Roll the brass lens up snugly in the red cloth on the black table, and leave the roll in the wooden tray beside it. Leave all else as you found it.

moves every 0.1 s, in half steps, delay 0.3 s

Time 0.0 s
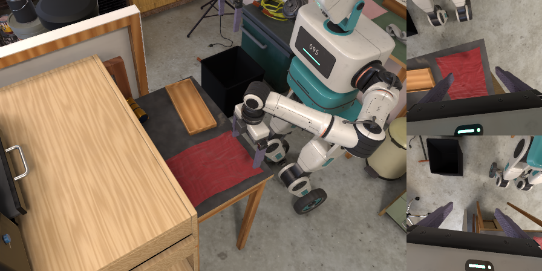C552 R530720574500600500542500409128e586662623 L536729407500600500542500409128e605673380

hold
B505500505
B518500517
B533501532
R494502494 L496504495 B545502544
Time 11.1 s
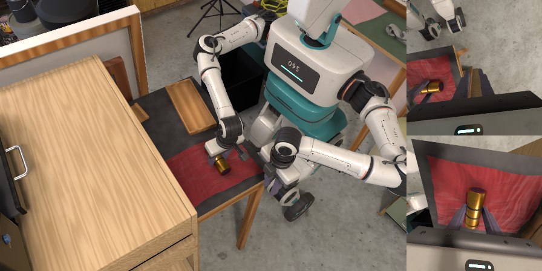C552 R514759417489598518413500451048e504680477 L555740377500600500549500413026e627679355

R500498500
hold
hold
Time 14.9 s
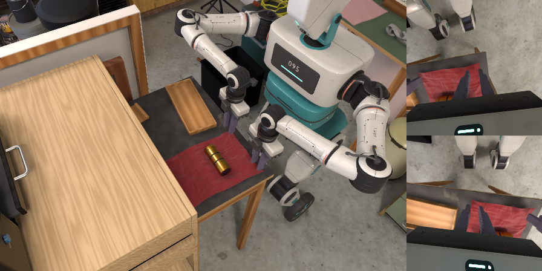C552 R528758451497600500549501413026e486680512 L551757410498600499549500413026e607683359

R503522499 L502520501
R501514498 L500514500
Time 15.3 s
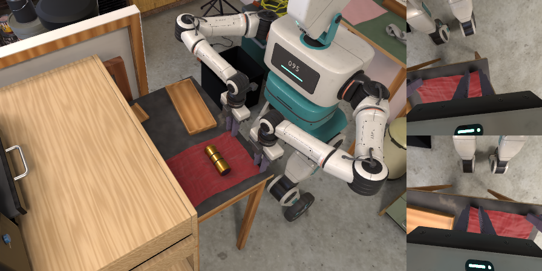C552 R530763452500600501549501413026e486684511 L553763411500600500549500413026e607686359

hold
hold
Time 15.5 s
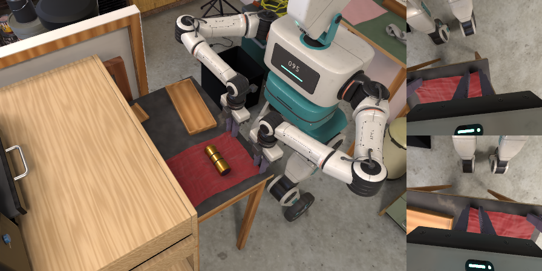C552 R530764452500600500549500413026e486684511 L553763411500600500549500413026e607686359

L500502500
R500502500 L500504500
R500504500 L500506500
R500504500500500500492 L500506500500500500492
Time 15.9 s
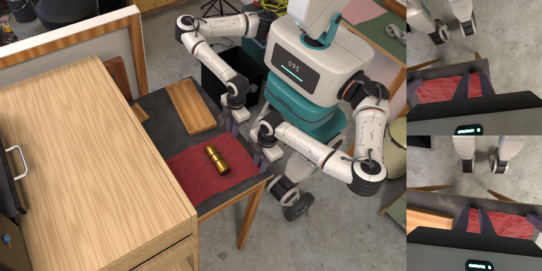C552 R530764452500600500549500413026e486684511 L553763411500600500549500413026e607686359

R501504498 L499506502
R502504497500500500490 L498506503500500500490
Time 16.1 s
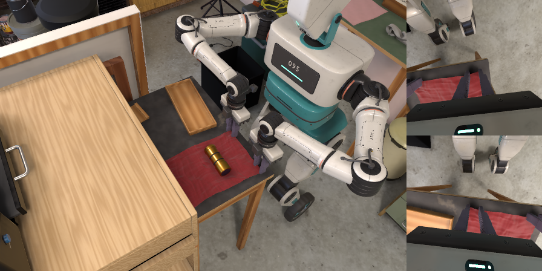C552 R530764452500600500549500413026e486684511 L553764411500600500549500413026e606686359

R503504495 L497506505500500500490
R503506495 L497506505501500498492
R503506495500500500492 L497506505
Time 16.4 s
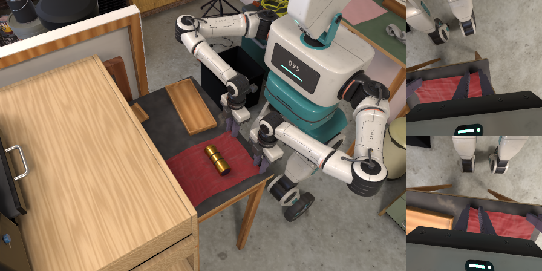C552 R530764452500600500549500413026e486684511 L553764411500600500549500413021e606687359

R503504495501500498492 L497506505500500500495
R503504495501500498495 L499506506
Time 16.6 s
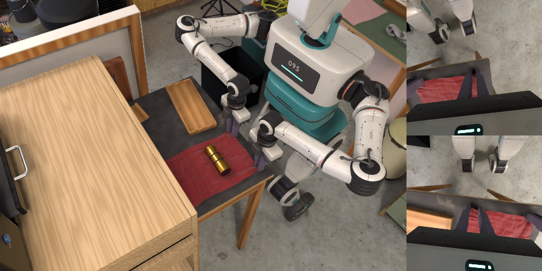C552 R530764451500600500549500413016e486684511 L553764411499600500549500413011e606687359

R503506495 L499506506
hold
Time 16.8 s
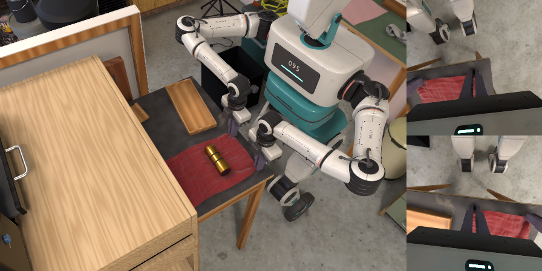C552 R531764450499600499549500413006e486684510 L552764412500600500549500413002e605687359

hold
hold
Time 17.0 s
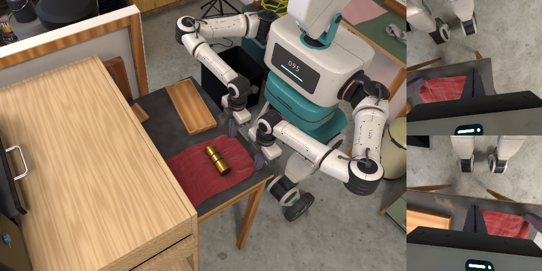C552 R531764450500600500549500413002e486684509 L552764412500600500549500413002e605687359

R495486497 L495488497
R490468494 L489468495
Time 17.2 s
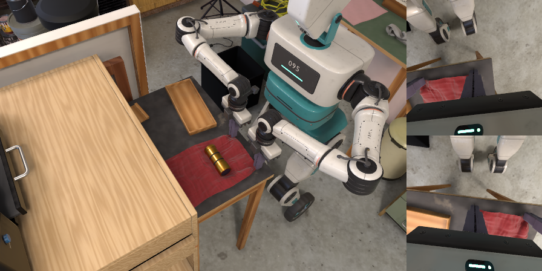C552 R531764450500600500549500413002e486684509 L552764413500600500549500413002e604687360

R483452490 L480452490
R476446485 L473446486
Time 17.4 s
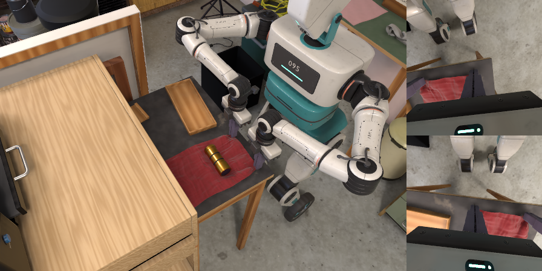C552 R531763449500600500549500413002e486684509 L551763413500600500549500413002e604686360

R465446481 L465446481
R458450477 L458450477
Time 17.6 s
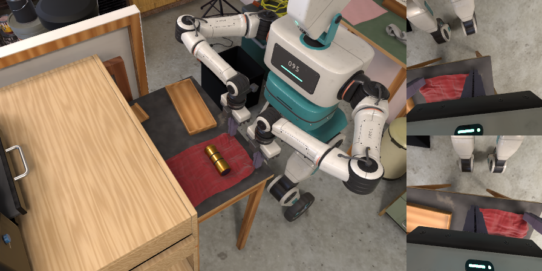C552 R529757448500600500549500413002e487681510 L549758411500600500549500413002e604684360

R451458472 L449460473
R446468469 L444470468
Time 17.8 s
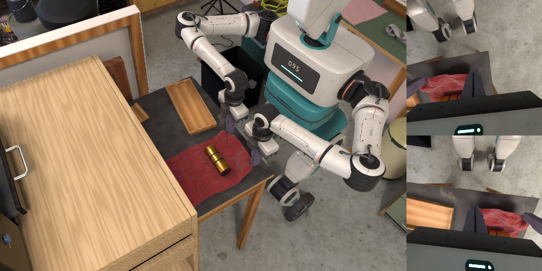C552 R525751446500600500549500413002e487679511 L546751409500600500549500413002e603681361

R442482469 L443480467
R443492470 L443492470
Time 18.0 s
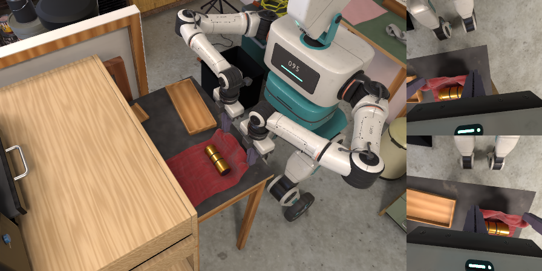C552 R520746443500600500549500413002e487677511 L540747406500600500549500413002e601679362

R451504472 L449504473
R456512475 L456512475
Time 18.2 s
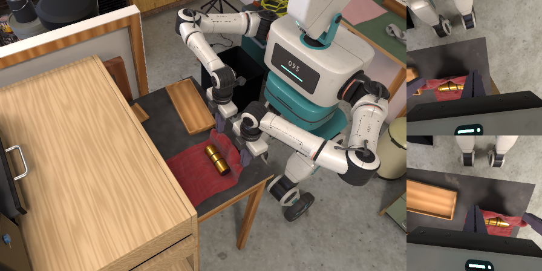C552 R513744440501600500549500413002e487677510 L534744403500600500549500413002e598679363

R461516479 L464516478
R467518482 L468518480e485502509
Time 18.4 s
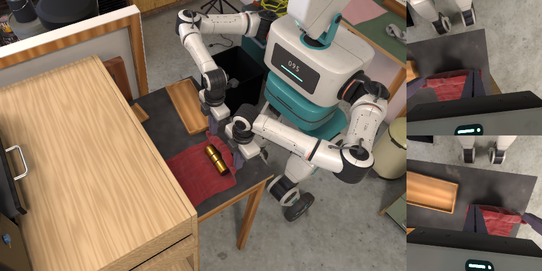C552 R508744436501600500549500413002e487677509 L528744400501600500549500413002e594679365

R475520487 L473518486
R482518491 L480516490
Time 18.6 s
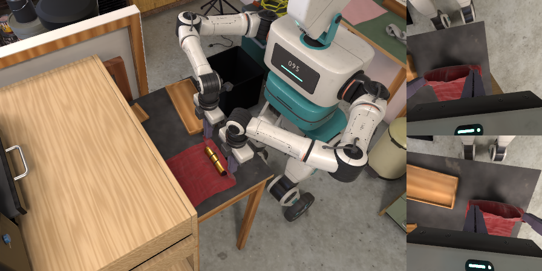C552 R503746434500600500549500413002e488679507 L524746397500600500549500413002e592681366

R485518491 L485518493
R486518492 L488520493
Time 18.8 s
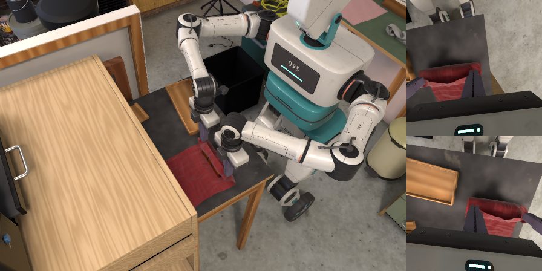C552 R500748432500600500549500413002e488680506 L521748395500600500549500413002e590681367

R488518493 L488520493
R490518494500500500518e502498492 L487518494500500500518
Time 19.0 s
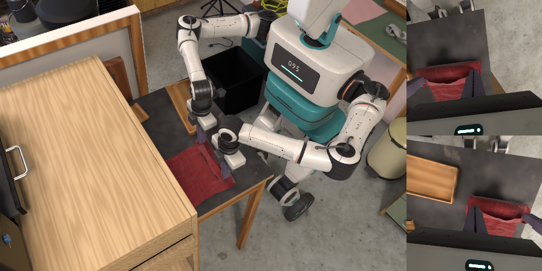C552 R499750431500600500549500413002e488681506 L519750395500600500549500413002e589682368

Re501498498 L493510496
R498502499
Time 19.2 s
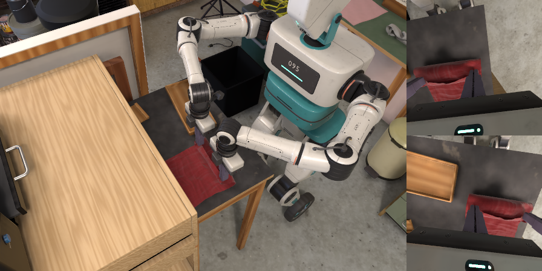C552 R497751431500600500549500413002e488682506 L518752394500600500549500413002e589682368

hold
L500500500
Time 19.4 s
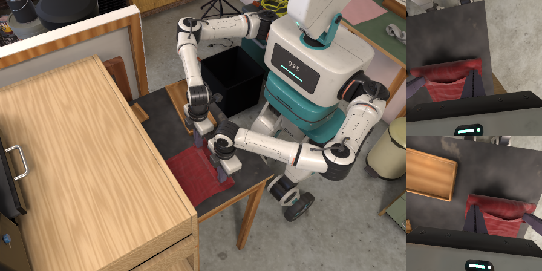C552 R496753430500600500549500413002e488682505 L517754393500600500549500413012e588684369

hold
R501496498 L501498498
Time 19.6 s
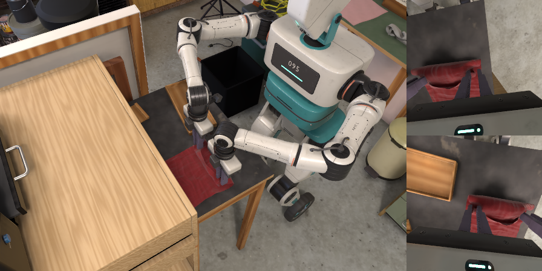C552 R496753430500600500549500413020e488682505 L517754393500600500549500413020e588684369

R506478499 L504484493
R511460497500504500500 L510468483
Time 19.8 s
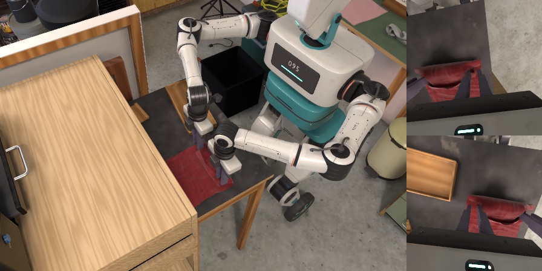C552 R496753430500600500549500413019e488682505 L517754393500600500549500413020e588684369

R518466494499526502500 L522460464
R521482492498548503500 L534458448
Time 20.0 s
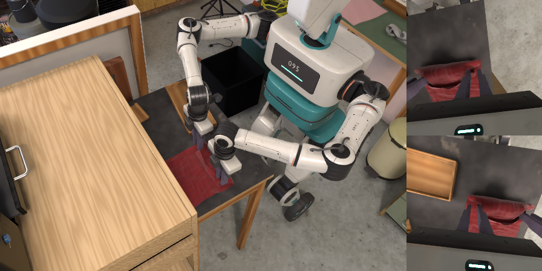C552 R497751430500600500549500413020e488681505 L517752393500600500549500413020e588683369

R528494489497558501500 L544460436
R533496488496562500500 L548462426
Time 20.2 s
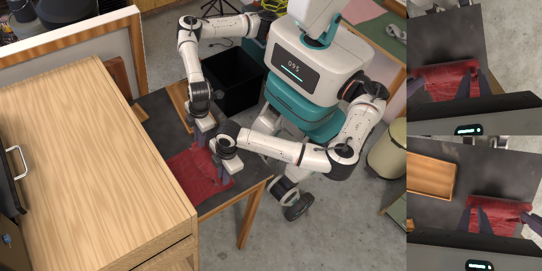C552 R499747430500600500541500409020e489679504 L519748389500600500549500413020e591681367

R536498487494564501500 L548466426
R534500486496564502500 L545468434
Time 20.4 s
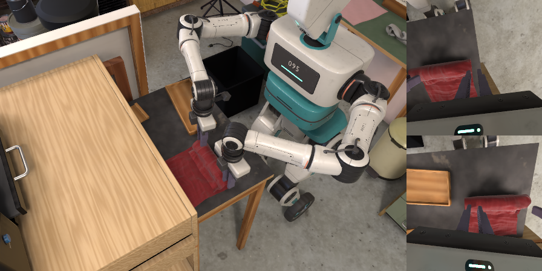C552 R502746428499600499520499402020e489678503 L524743382500600500549500413020e597679364

R534502486497564501500e510488480 L533476450
R535504489496564500500e509484485 L524486465
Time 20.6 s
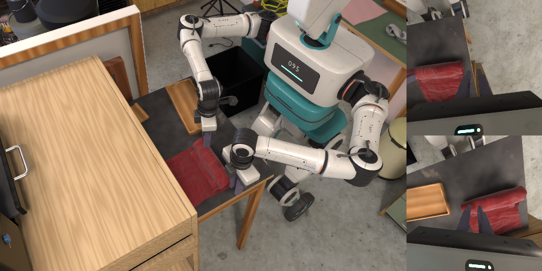C552 R505746427498600497502497400020e489677503 L528740375500600500549500413020e601679362

R537506490496564500500 L510494483
R536506487494564501500 L502498497
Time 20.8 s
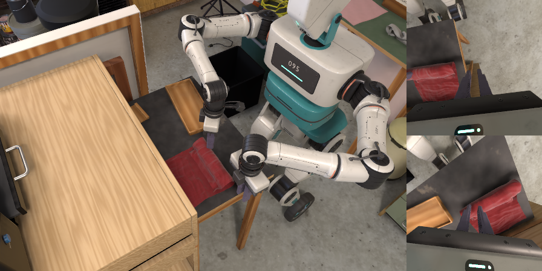C552 R510746425496600497472496404020e491676500 L534736368500600500549501413020e608678359

R535508489494564501500 L500500500
R532510489496562500500
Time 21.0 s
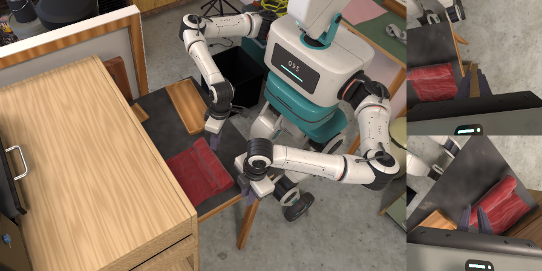C552 R514747424495600496449494414020e492674498 L535736365500600500549500413020e610677359

R527508491497548501500
R519504493497534501500
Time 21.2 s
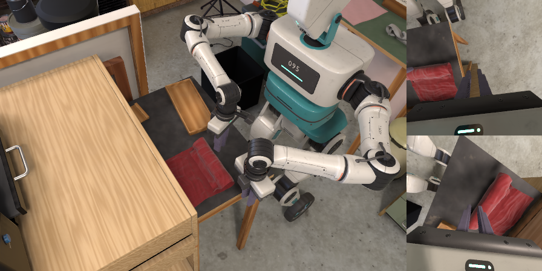C552 R518748423493600495430492429020e493673495 L535735365500600500549500413020e610677359

R509502496498518499500
hold
